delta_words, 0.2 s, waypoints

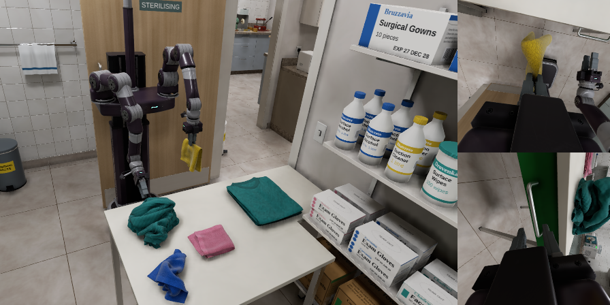R -341 1055 1361, 43 54 -73, 28 -84 -46, 36. L -118 804 1522, 0 100 1, -86 0 -51, 8. Base. Camera 1815, 5 48 87, 99 -10 0

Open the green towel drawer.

L right 0 tipaway 0 close 3 B500500500
